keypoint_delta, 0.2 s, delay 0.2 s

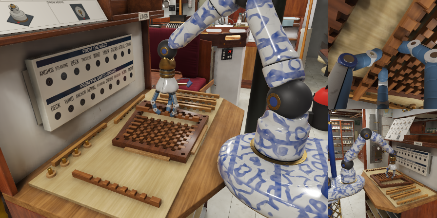R 4 418 859, -2 100 -3, -41 -3 -91, 35, tips 0 -8 146, 29 17 146, -29 18 145. Base. Camera 487, -1 43 90, 100 2 0

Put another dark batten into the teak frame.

R503506506492500489504501516t500508496i496493498m503493499 B500500500
